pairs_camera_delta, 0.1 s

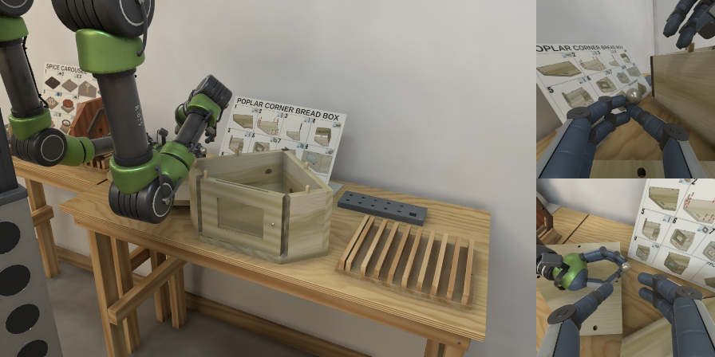R -206 -124 1325, 1 38 93, 100 -3 0, 33, tips 0 -26 146, 12 25 146, -12 25 147. L -216 -80 1432, 99 1 11, 8 62 -78, 0, tips 0 10 145, 12 -8 146, -12 0 144. Base. Camera 654, 2 -91 -42

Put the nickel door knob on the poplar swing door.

R: position x=+0 y=+4 z=+8 grip=+1 thumb thumb_x=+0 thumb_y=+0 thumb_z=+0 index index_x=+0 index_y=+1 index_z=+0 middle middle_x=+0 middle_y=+0 middle_z=+0 | L: position x=+0 y=+0 z=+0 thumb thumb_x=+0 thumb_y=-8 thumb_z=-3 index index_x=+0 index_y=+11 index_z=-5 middle middle_x=+0 middle_y=+1 middle_z=+0 | base forward=+0 left=+0 turn_left=+0.0
